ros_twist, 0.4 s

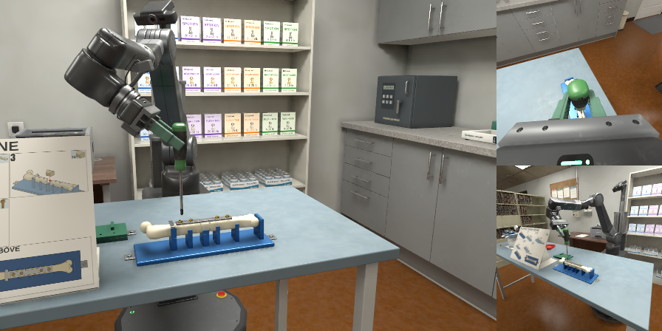R 669 -117 1098, 24 75 -62, 96 -30 1, 33. Base. Camera 1485 -268 1227, -91 35 -21, 35 94 1

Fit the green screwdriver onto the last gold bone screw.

twist: {linear: {x: 0.000, y: -0.003, z: 0.000}, angular: {x: 0.00, y: 0.01, z: 0.09}}
gripper: {position: 0.000}
cmd_vel: {linear: {x: 0.000, y: 0.000}, angular: {z: 0.000}}
